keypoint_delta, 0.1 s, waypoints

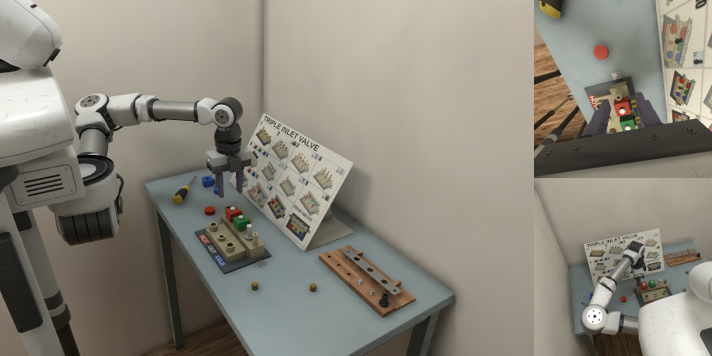R -96 533 929, 0 100 0, 88 0 48, 45. Base. Camera 646, 1 47 88, 100 -1 0

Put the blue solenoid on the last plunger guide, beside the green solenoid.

R468499571504501500502499504 B499501500
